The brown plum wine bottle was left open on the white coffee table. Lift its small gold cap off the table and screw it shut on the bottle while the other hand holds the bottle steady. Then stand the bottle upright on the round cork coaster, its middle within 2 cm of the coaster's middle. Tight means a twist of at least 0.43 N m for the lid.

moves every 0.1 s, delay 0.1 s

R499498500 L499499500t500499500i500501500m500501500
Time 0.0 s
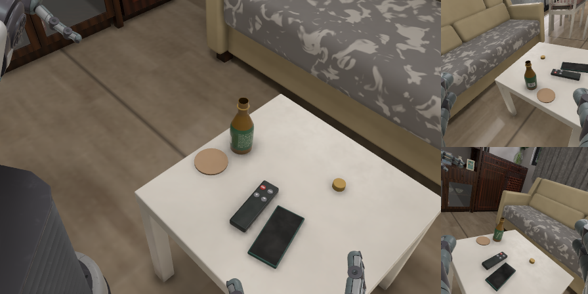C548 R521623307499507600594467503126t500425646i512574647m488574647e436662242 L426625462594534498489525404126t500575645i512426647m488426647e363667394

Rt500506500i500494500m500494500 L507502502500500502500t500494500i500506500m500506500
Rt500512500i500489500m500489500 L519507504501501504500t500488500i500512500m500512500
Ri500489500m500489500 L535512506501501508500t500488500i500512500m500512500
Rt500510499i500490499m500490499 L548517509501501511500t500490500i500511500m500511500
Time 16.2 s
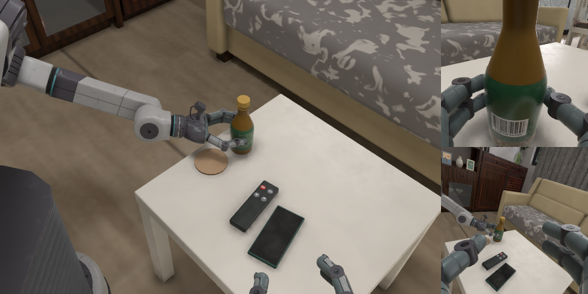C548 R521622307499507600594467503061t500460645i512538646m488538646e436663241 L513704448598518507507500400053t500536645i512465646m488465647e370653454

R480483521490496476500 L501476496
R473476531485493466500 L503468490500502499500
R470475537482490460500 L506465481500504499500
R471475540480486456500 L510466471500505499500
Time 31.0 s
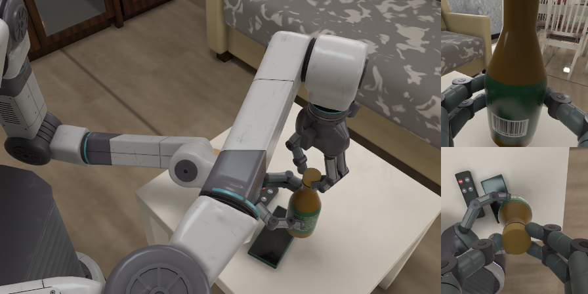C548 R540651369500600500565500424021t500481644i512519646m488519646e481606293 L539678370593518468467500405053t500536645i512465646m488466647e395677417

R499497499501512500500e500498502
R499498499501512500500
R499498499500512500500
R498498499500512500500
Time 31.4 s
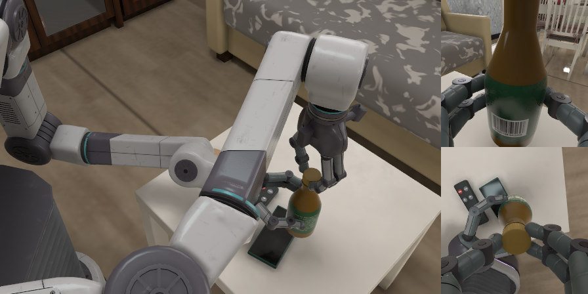C548 R540651369500600500551500414021t500481644i512519646m488519646e481606293 L539678370593518468467500405053t500536645i512465646m488466647e395677417

R498497499501512500500
R499497499501512500500
R499498499500510500500
R498498499500508500500
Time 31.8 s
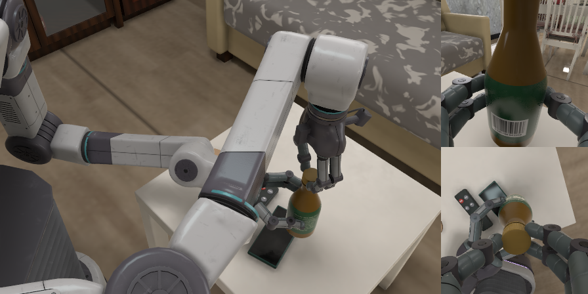C548 R540651369500600500536500407021t500481644i512519646m488519646e481607293 L539678369593518467467500406053t500536645i512465646m488466647e395676418

R498498499500506500500
R499498499500505500500
R499498499500505500500
R498497499500505500500
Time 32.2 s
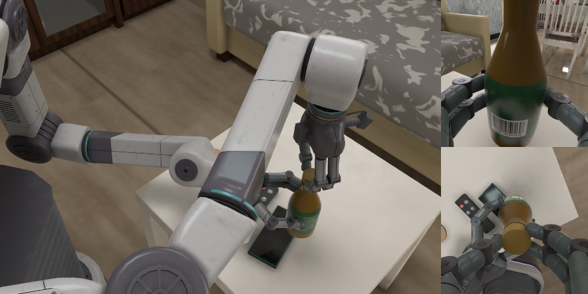C548 R540651369500600500528500404021t500481644i512519646m488519646e481608294 L539678369593518467466500406053t500536645i512465647m488466647e395676418

R498497499501505500500
R499498499501505500500
R499498498500506500500
R498498499500506500500
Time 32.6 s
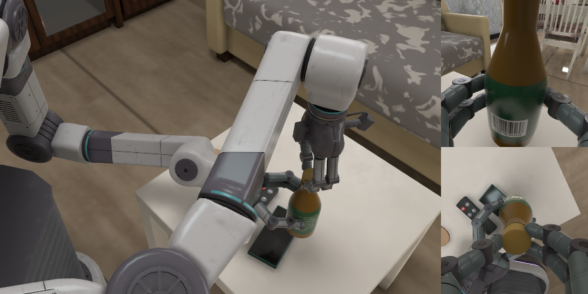C548 R540651369500600500523500403021t500481644i512519646m488519646e481608294 L539678369593518467466500406053t500536645i512465647m488466647e395676419

R498497499500505500500
R499497499500505500500
R499497499500507500500
R498498499501510500500
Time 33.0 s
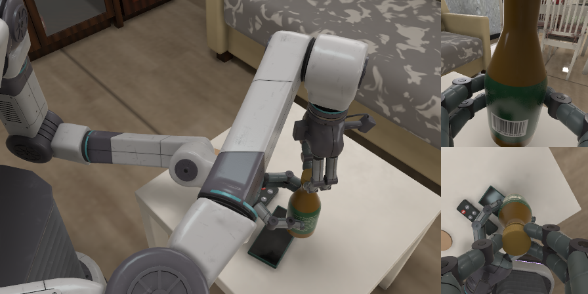C548 R540651369500600500517500401021t500481644i512518646m488519646e481608294 L539678369593518467467500406053t500536645i512466646m488466647e395676418

R498498499501512500500
R499498499500513500500e500498503
R499498499500510500500t500526488m500476490
R498497499500506500500
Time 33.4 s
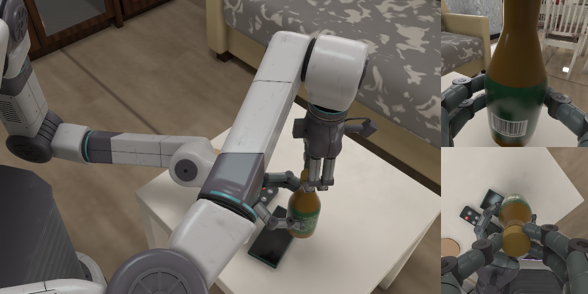C548 R540651369500600500502500400020t500481644i512516645m488520646e481608294 L539678369593518467466500406053t500536645i512466646m488466647e395676418

R498497499
hold
R499498499501501500500i500484493
hold
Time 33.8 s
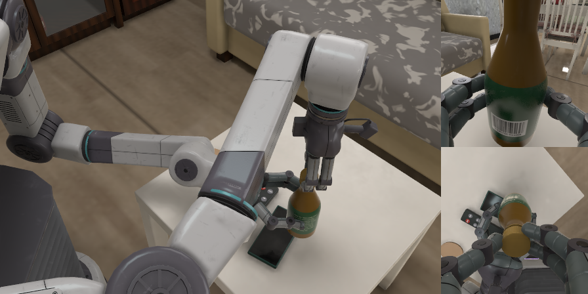C548 R540651369500600499498499400020t500480644i512516645m488520646e481608294 L539678369593518467466500406053t500536645i512466646m488466647e395677419

Rt500514495i500492497m500487496
R498497499t500500499i500499500m500499500
R498496499t500499500i500501500m500501500
R499495499t500499500i500502500m500501500
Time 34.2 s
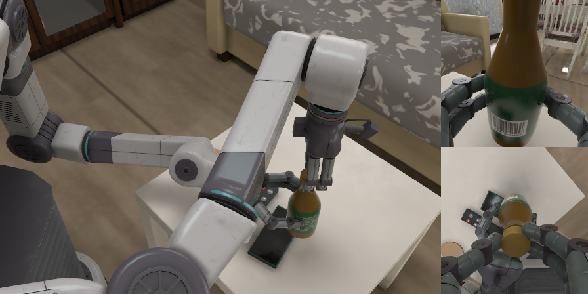C548 R540651369500600500498500400022t500479645i512516645m488521647e481608294 L539678369593518467466500406053t500536645i512466646m488466647e395677418

R500490496501501499500t500499500i500503500m500502500
R502480490502501497500t500499500i500503500m500502500
R507475478504500494500t500491500i500512500m500508500 L495498504500498500500
R514476464507500489500t500485500i500517501m500513500 L489499513500496500500
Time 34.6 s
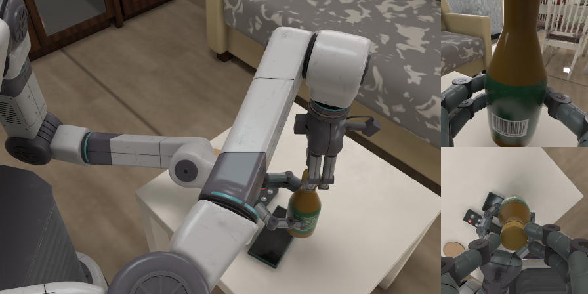C548 R540647368502600501497501400027t500477645i512519646m488523647e481608292 L539678370593518468467500405053t500536645i512466646m488466647e395677417

R517484458509500487500t500488501e503510446 L480502523500493500500
R517489458509500488500t500493500 L472504534500490500500
R513494467507500491500 L466505542500489500500
R510498476505500493500 L462507547500488500500
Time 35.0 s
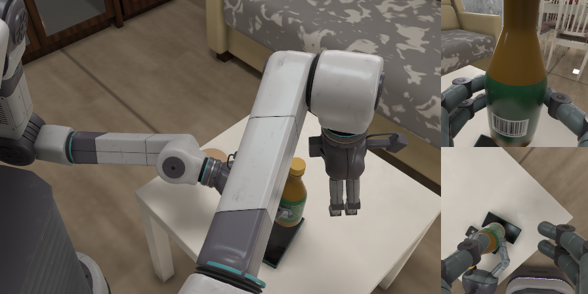C548 R548640352519597512498513401053t500464646i512534647m488535647e482611271 L532680379596518477477500403053t500536645i512466646m488466647e384675415

R506499486503500495500i500501500 L461507549500487499500
R502498493 L461507550500486499500
L461507549500487500500
L461510549500487500500
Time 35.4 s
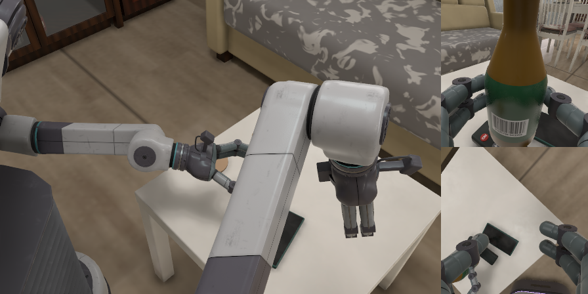C548 R551639345526595517499518402055t500463645i512535647m488536647e481614262 L516683401598518495495500400053t500536645i512466646m488466647e365667416

L462512549500486499500
L463515548500486499500
R499499499 L467517542500488500500
L473520534500489500500
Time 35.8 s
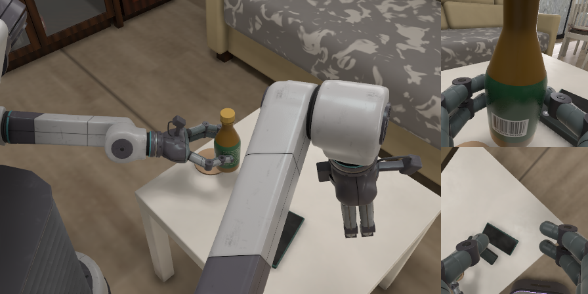C548 R551639346526595517499518402056t500463645i512536647m488536647e481614262 L501689422597518514514500401053t500536645i512466646m488466647e351658416

L482520523500492500500
L489518512501495500500
L495512505501497500500
L498504501
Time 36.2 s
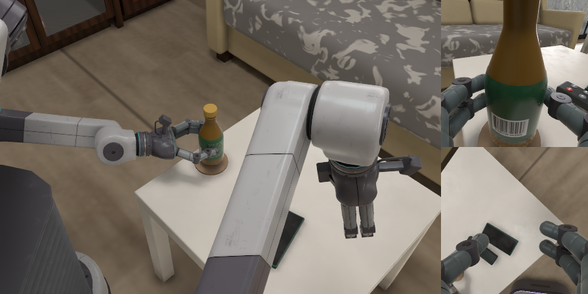C548 R551640345526595517499518402056t500463645i512536647m488536647e481614262 L492699434595518525526500403053t500536645i512466646m488466647e347655415

hold
L499497499
hold
L499499499
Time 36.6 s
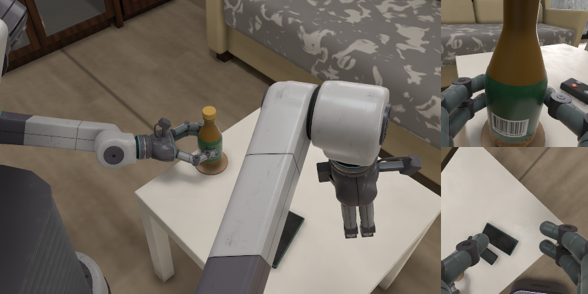C548 R551640345526595517499518402056t500463645i512536647m488536647e481614262 L492700434595518526527500404053t500536645i512466646m488466647e348656415

L500501499
L500502498
L500502498
L500502499
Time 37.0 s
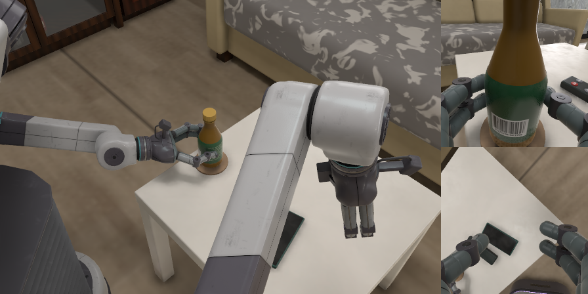C548 R551640345526595517499518402056t500463645i512536647m488536647e481614262 L492702434595518526527500404053t500536645i512466646m488466647e348656415

L499503500
L499503500
L499497499
hold
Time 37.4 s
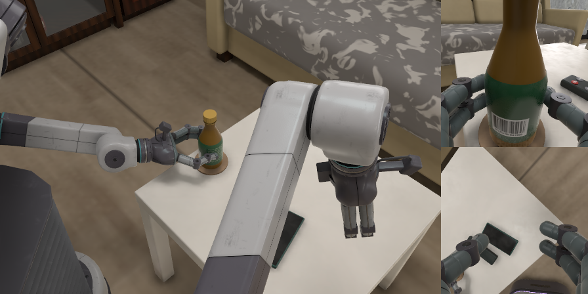C548 R551639345526595517499518402056t500463645i512536647m488536647e481614262 L492703434595518526527500404053t500536645i512466646m488466646e349657416

hold
hold
hold
hold
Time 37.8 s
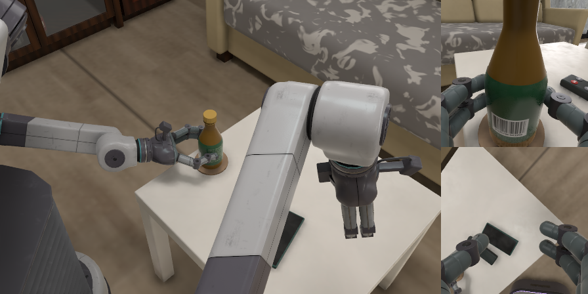C548 R551640345526595517499518402056t500463645i512536647m488536647e481614262 L492703434595518526527500404053t500536645i512466646m488466646e349657415

L499498500t500479495i500519496m500519495
L498498500t500494499i500506499m500506499
L498498499t500501500i500499500m500499500
L497498499t500501500i500498500m500498500
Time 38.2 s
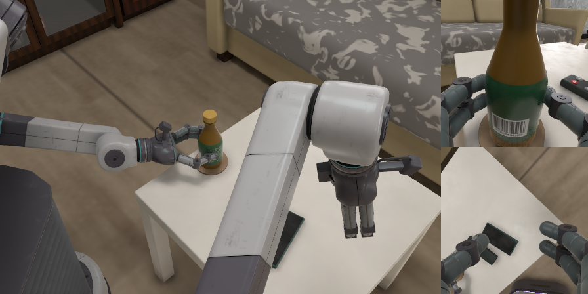C548 R551640345526595517499518402056t500463645i512536647m488536647e481614262 L492703434595518526527500404054t500537645i512465647m488466646e349656415

L497498499t500501500i500498500m500498500
L494497498t500501500i500498500m500498500
L484493495t500505500i500494500m500494500
L473489492t500512500i500489500m500489500
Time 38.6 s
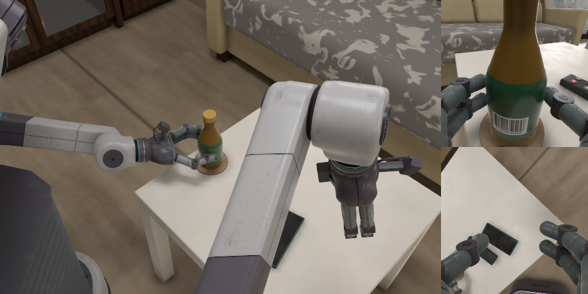C548 R551640345526595517499518402056t500463645i512536647m488536647e481614262 L491702433595518526527500404059t500539645i512463647m488463647e348656415

L467483490t500516500i500485500m500484500
L469480490t500516500i500483500m500483500
L475482491i500488500
L483486494500500499500
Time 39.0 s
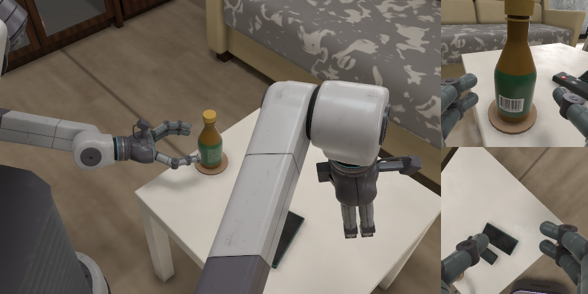C548 R551639345526595517499518402056t500463645i512536647m488536647e481614262 L479696430595519526527500404088t500554646i512449647m488449647e338645414

L491491497
hold
hold
hold
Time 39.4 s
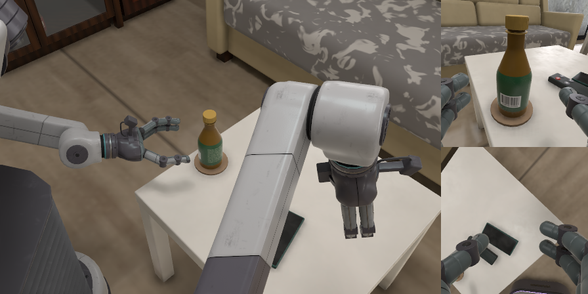C548 R551640345526595517499518402056t500463645i512536647m488536647e481614262 L474693429595518526527500404100t500559646i512442647m488442647e334640414

hold
hold
hold
hold
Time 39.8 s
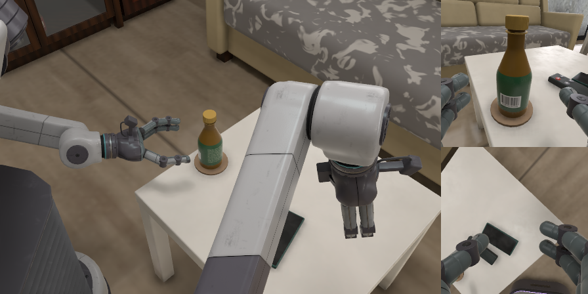C548 R551640345526595517499518402056t500463645i512536647m488536647e481614262 L474693429595518526527500404100t500559646i512442647m488442647e334640414

hold
hold
hold
hold
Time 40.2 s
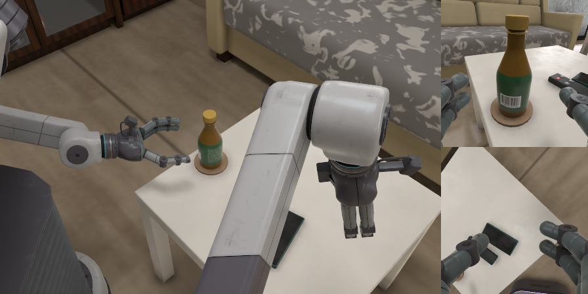C548 R551640345526595517499518402056t500463645i512536647m488536647e481614262 L474693429595518526527500404100t500559646i512442647m488442647e334640414

done
